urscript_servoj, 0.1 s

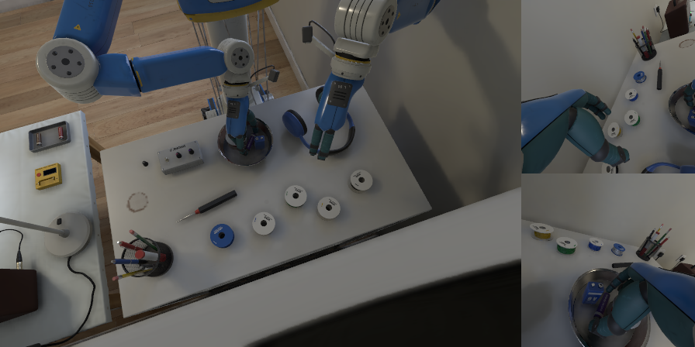R joints 68 47 -85 127 -146 98 -38, 487 -82 31, 17 21 -96, 77 -64 0, 39, tips 15 9 124, 15 81 125, 7 44 64. L joints 63 44 -42 104 60 -80 30, 598 48 191, 0 0 -100, -84 54 0, 69, tips 15 -5 125, 21 -89 125, 4 -89 125. Torso joints 702. Base. Camera 827 -146 708, -34 9 -94, 31 95 -2
servoj([1.1909, 0.8262, -1.4758, 2.2253, -2.5462, 1.7023, -0.6715]) # right
rq_move(151) # right
set_thumb([0.015, 0.009, 0.124]) # right
set_index([0.015, 0.081, 0.125]) # right
set_middle([0.007, 0.044, 0.064]) # right
servoj([1.1023, 0.7627, -0.7318, 1.8158, 1.0540, -1.4019, 0.5288]) # left
rq_move(71) # left
set_thumb([0.015, -0.005, 0.125]) # left
set_index([0.021, -0.089, 0.125]) # left
set_middle([0.004, -0.089, 0.125]) # left
set_torso([0.702])
set_base([0.000, 0.000, 0.0000])

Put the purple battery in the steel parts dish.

rq_move(148) # right
set_index([0.015, 0.085, 0.125]) # right
set_middle([0.007, 0.043, 0.071]) # right
set_thumb([0.015, -0.004, 0.124]) # left
set_middle([0.004, -0.090, 0.125]) # left
set_base([0.000, 0.000, 0.0003])
